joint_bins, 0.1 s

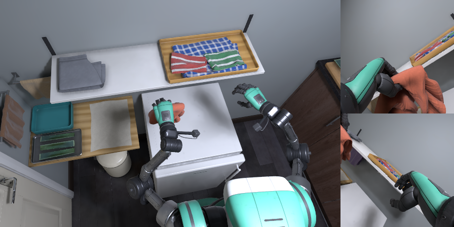R joints 65 38 -22 122 48 -82 26, 513 -119 455, 55 23 -81, 73 34 59, 36, tips 15 21 124, 21 72 125, 4 73 125, -12 73 122, -28 74 109. L joints 58 34 -11 128 24 -92 28, 519 218 478, 70 0 -72, -72 0 -70, 3, tips 15 -28 124, 20 -46 124, 4 -46 125, -13 -47 122, -28 -49 109. Torso joints 303. Base. Camera 18 328 1360, 45 -12 -88, -19 -98 4

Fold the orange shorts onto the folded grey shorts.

127 128 128 127 128 129 127 98 128 128 128 128 128 128 128 128 128 128 128 128 128 128 128 126 127 127 127 127 130 128 0 128 128 128 128 128 128 128 128 128 128 128 128 128 128 128 136 128 128 128
